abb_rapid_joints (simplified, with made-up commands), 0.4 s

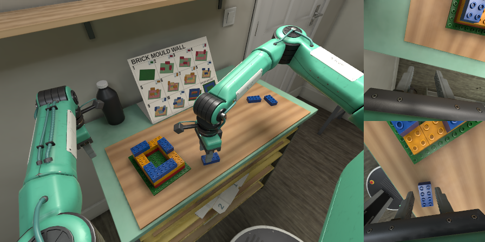R joints 104 21 -103 109 -80 78 27, 494 -12 65, 0 1 -100, 85 -52 -1, 44. L joints 98 25 -96 50 97 -92 -75, 787 258 109, 0 0 -100, -98 18 0, 44. Torso joints 554. Camera 287 315 600, 50 -52 -70, -74 -67 -4
T_ROB_R: MoveAbsJ [104.4,21.0,-102.8,108.9,-79.7,78.1,26.8], v10, fine, tool0;
T_ROB_R: g_MoveTo 44.3;
T_ROB_L: MoveAbsJ [97.7,24.6,-95.6,50.2,96.8,-92.5,-74.8], v10, fine, tool0;
T_ROB_L: g_MoveTo 44.3;
Set_torso [553.6];

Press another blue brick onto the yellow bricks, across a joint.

T_ROB_R: MoveAbsJ [104.1,22.0,-103.4,109.9,-79.8,77.9,29.1], v30, fine, tool0;
